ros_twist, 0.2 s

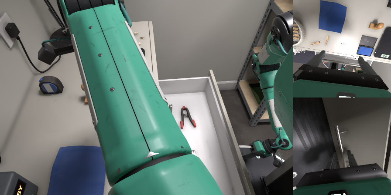R 46 -172 74, 70 1 -71, 71 -1 70, 34. L 575 -59 758, 0 0 -100, 0 -100 0, 110. Camera 496 239 1117, 2 -63 -78, -100 4 -6

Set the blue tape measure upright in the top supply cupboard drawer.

right_twist: {linear: {x: -0.021, y: 0.002, z: 0.021}, angular: {x: 0.00, y: 0.00, z: 0.00}}
right_gripper: {position: 0.034}
left_twist: {linear: {x: 0.002, y: 0.002, z: -0.001}, angular: {x: 0.00, y: 0.00, z: 0.00}}
left_gripper: {position: 0.110}
